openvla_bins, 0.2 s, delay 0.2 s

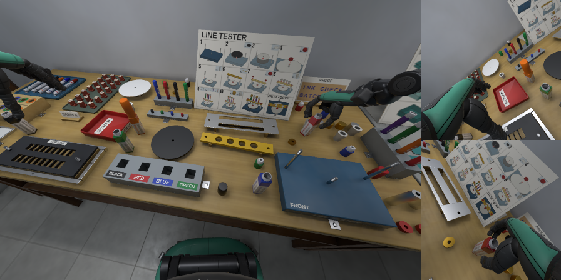R 378 -73 505, -1 63 78, -33 -73 59, 47, tips 15 16 124, 23 78 125, 6 78 125, -10 40 66, -22 39 60. L -434 -106 359, -1 62 78, -17 77 -62, 96, tips 15 12 123, 21 -106 124, 4 -106 125, -13 -107 122, -28 -104 102. Base. Camera 423, 1 -62 -78

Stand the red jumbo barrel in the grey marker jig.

128 128 128 128 128 128 97 128 128 128 128 128 128 128 128 128 128 128 128 128 128 128 128 128 128 128 128 128 255 128 128 128 128 128 128 128 128 128 128 128 128 128 128 128 128 128 128
